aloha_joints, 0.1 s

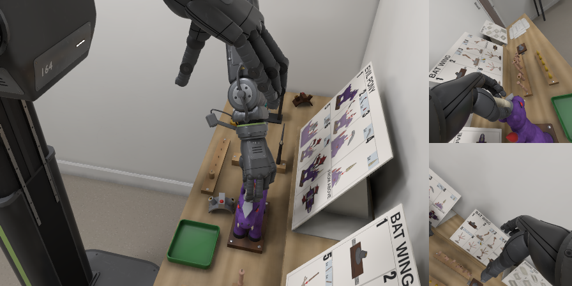R joints -14 135 30 114 106 -54 49, 490 -244 603, 0 0 -100, 100 0 0, 81, tips 13 -10 103, 18 89 104, 3 90 105, -11 90 102, -24 88 86. L joints 103 6 -147 91 -11 -2 125, 504 -24 230, 0 -1 -100, -44 90 -1, 21, tips 13 -22 105, 20 -56 105, 6 -56 105, -8 -34 55, -18 -33 50. Torso joints 881. Base. Camera 555 -587 796, -17 77 -62, 97 23 2
[1.793, 0.111, -2.560, 1.582, -0.199, -0.033, 2.173, 0.27, 0.013, -0.022, 0.105, 0.020, -0.056, 0.105, 0.006, -0.056, 0.105, -0.008, -0.034, 0.055, -0.018, -0.033, 0.050, -0.241, 2.349, 0.527, 1.993, 1.850, -0.944, 0.860, 1.00, 0.013, -0.010, 0.103, 0.018, 0.089, 0.104, 0.003, 0.090, 0.105, -0.011, 0.090, 0.102, -0.024, 0.088, 0.086, 0.881, 0.000, 0.000, 0.000]

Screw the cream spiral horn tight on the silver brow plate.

[1.811, 0.092, -2.572, 1.630, 0.217, -0.154, 1.894, 0.27, 0.013, -0.022, 0.105, 0.020, -0.056, 0.105, 0.005, -0.056, 0.106, -0.009, -0.034, 0.055, -0.017, -0.033, 0.049, -0.240, 2.349, 0.527, 1.993, 1.850, -0.944, 0.860, 1.00, 0.013, -0.010, 0.103, 0.018, 0.089, 0.104, 0.003, 0.090, 0.105, -0.011, 0.090, 0.102, -0.024, 0.088, 0.086, 0.881, 0.000, 0.000, 0.000]
